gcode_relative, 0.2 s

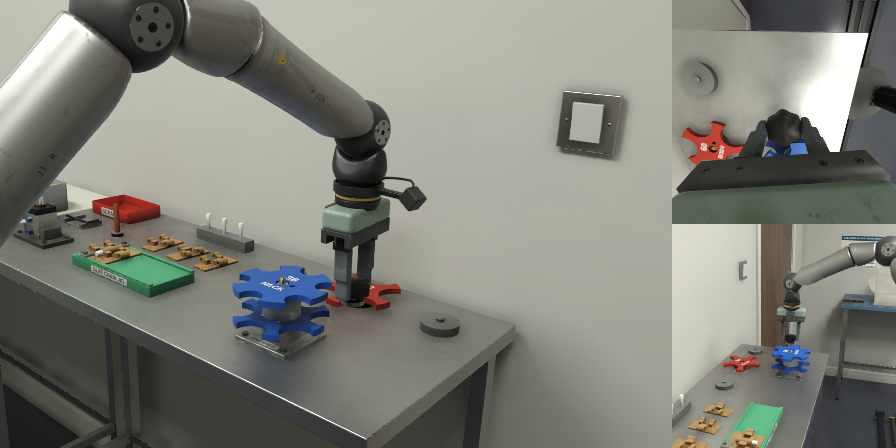R 609 -112 110, 0 0 -100, -99 -11 0, 48. Base. Camera -113 -629 465, 76 58 -29, 62 -79 4

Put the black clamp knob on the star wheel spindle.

G91 G1 X-1.5 Y3.3 Z25.7 A0.1 B0.1 C12.1 S37.9
